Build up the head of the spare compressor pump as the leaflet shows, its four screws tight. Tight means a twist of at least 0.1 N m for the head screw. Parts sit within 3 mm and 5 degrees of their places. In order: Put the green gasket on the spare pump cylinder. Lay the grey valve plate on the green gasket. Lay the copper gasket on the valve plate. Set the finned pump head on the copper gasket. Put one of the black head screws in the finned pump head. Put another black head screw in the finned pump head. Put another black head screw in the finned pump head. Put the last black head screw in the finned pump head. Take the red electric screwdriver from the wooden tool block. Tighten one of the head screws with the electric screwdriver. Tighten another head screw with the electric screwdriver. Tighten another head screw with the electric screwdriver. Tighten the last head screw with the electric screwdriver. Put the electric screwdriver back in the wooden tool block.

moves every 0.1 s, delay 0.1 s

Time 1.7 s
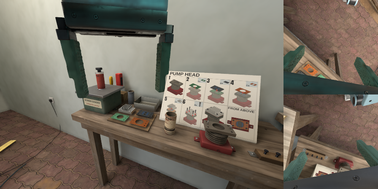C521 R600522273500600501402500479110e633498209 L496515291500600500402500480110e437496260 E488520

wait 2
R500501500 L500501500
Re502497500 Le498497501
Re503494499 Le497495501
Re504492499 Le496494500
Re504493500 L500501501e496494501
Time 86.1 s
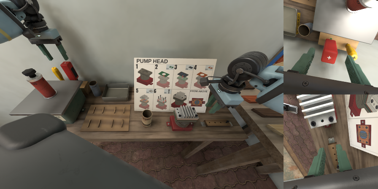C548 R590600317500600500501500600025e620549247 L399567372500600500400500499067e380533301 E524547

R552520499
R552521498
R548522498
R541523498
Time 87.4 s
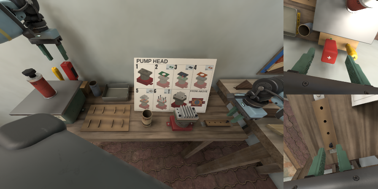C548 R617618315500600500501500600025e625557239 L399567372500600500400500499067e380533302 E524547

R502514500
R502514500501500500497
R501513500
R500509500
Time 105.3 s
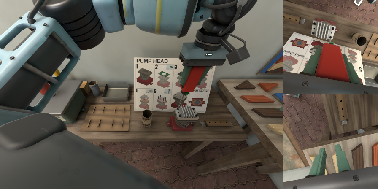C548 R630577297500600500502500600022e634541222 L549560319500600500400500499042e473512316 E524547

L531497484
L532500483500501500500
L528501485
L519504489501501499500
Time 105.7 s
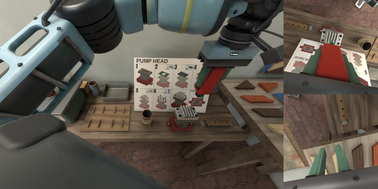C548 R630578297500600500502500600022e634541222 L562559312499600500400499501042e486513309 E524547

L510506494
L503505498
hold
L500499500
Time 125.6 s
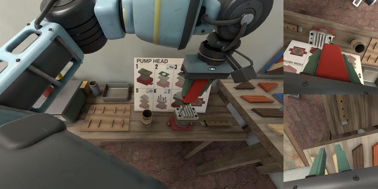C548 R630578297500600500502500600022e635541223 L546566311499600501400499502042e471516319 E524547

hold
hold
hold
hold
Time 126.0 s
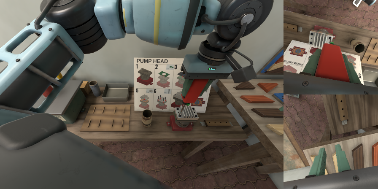C548 R630578297500600500502500600022e635541223 L546566311499600501400499502042e471516319 E524547

hold
hold
hold
hold
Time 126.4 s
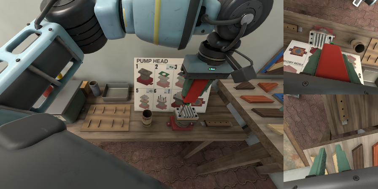C548 R630578297500600500502500600022e635541223 L546566311499600501400499502042e471516319 E524547

hold
hold
hold
hold
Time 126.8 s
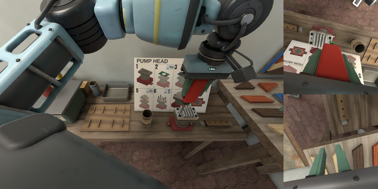C548 R630578297500600500502500600022e635541223 L546566311499600501400499502042e471516319 E524547

hold
hold
hold
hold
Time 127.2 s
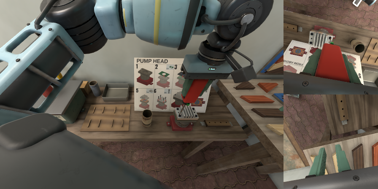C548 R630578297500600500502500600022e635541223 L546566311499600501400499502042e471516319 E524547

hold
hold
hold
hold
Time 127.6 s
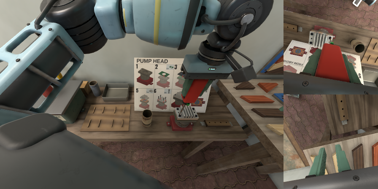C548 R630578297500600500502500600022e635541223 L546566311499600501400499502042e471516319 E524547

hold
hold
hold
hold
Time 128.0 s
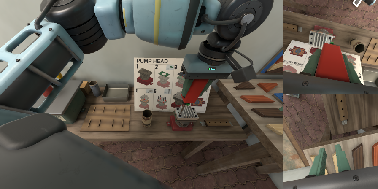C548 R630578297500600500502500600022e635541223 L546566311499600501400499502042e471516319 E524547

hold
hold
hold
hold
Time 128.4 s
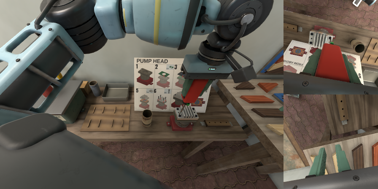C548 R630578297500600500502500600022e635541223 L546566311499600501400499502042e471516319 E524547

hold
hold
hold
hold
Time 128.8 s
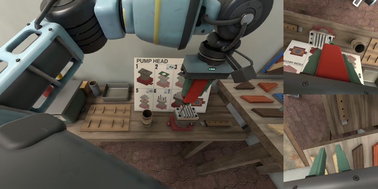C548 R630578297500600500502500600022e635541223 L546566311499600501400499502042e471516319 E524547

hold
hold
hold
hold
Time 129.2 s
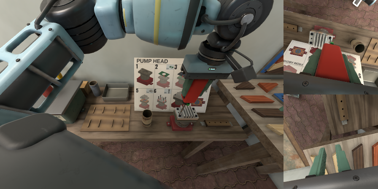C548 R630578297500600500502500600022e635541223 L546566311499600501400499502042e471516319 E524547

hold
hold
L501503500
L500497500
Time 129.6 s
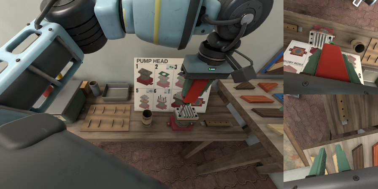C548 R630578297500600500502500600022e634541223 L546566311499600501400499502042e471516319 E524547

L500493500
L500489500
L500492500500500499500
L500496500
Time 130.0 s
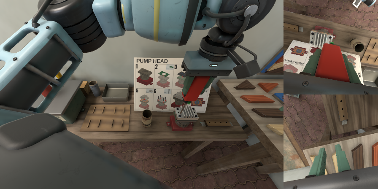C548 R630578297500600500502500600022e634541222 L546563311500600500400500502042e471515318 E524547

hold
hold
L500503500
L499510500
L499514500
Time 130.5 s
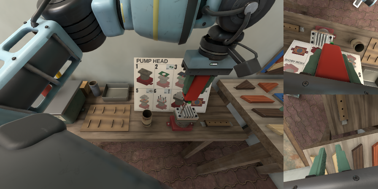C548 R630578297500600500502500600022e634541222 L546565311500600500400500502042e470516319 E524547

L500511500
L500508501
L500509501
hold
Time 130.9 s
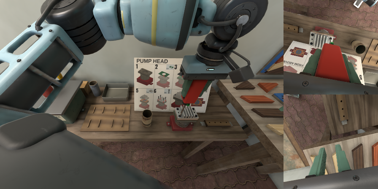C548 R630578297500600500502500600022e635541223 L546567311501600500400501502042e470517319 E524547

hold
hold
hold
hold
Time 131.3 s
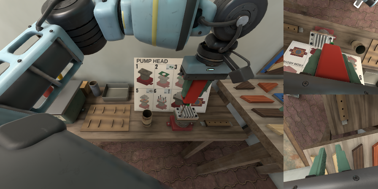C548 R630578297500600500502500600022e634541223 L546567311501600500400501501042e470517319 E524547

L499509501
hold
hold
hold
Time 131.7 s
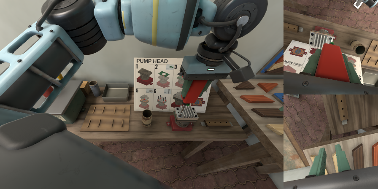C548 R630578297500600500502500600022e634541223 L546567311501600500400501500042e470517319 E524547

hold
hold
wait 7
L500505501500500501500
L500500501500498501500
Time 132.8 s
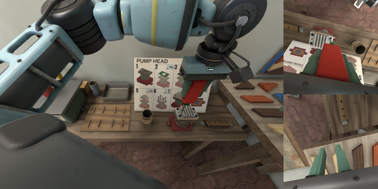C548 R630578297500600500502500600022e634541223 L546567311501600500400501500042e470517319 E524547

L500490501
L498479501
L491475504
L482479509500501500500
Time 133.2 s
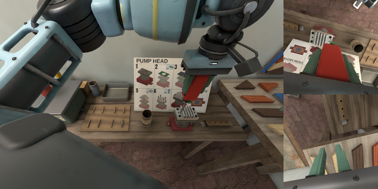C548 R630578297499600500502500600022e634541223 L543559312500600500400500499042e469514319 E524547

L470488517
L461494522
L456496524e457500509
L453496525e456501507
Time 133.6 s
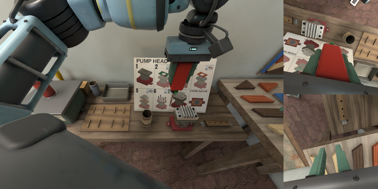C548 R630578297499600500502500600022e634541222 L527557321500600500400500500042e454514322 E524547

L452495526e453504505
L452497526e455506503
L453497526e457505500
L453497526e460506498
